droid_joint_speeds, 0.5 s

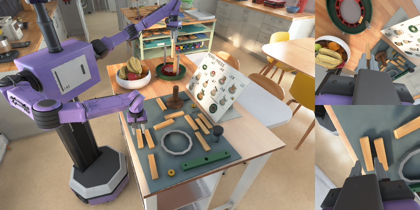R joints 93 11 76 79 -57 -93 -38, 515 17 973, -1 0 -100, 74 68 0, 38. L joints 141 85 70 71 -15 -164 139, 396 624 1241, 7 -10 -99, 97 -21 9, 11. Torso joints 828. Base. Camera 938 -472 1674, -41 66 -64, 85 52 -1

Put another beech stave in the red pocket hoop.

[-0.01, -0.01, -0.01, -0.01, -0.01, 0.00, 0.00, 0.60, 0.64, -0.72, -1.06, -0.73, 0.43, 0.00, -0.17, 1.00, 0.001, 0.000, 0.000, 0.000]
